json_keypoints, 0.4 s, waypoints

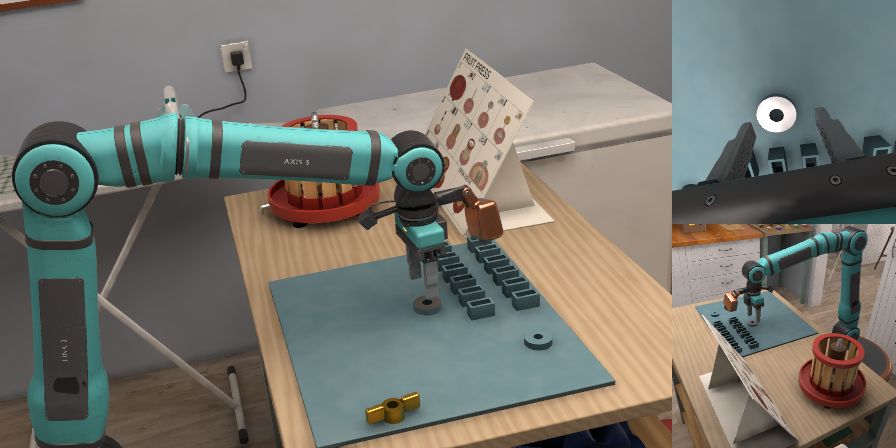R 697 47 58, 0 1 -100, -18 98 1, 64. Base. Camera 486 -1266 820, 5 90 -43, 99 -11 -11
{"arm": {"points": [696.5, 46.0, 177.9, 704.8, 5.3, 57.6, 689.2, 88.2, 58.1]}, "base": [0.0, 0.0, 0.000]}

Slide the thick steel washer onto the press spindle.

{"arm": {"points": [699.5, 36.4, 165.6, 708.1, -5.0, 45.6, 692.4, 77.9, 45.5]}, "base": [0.0, -0.1, 0.000]}
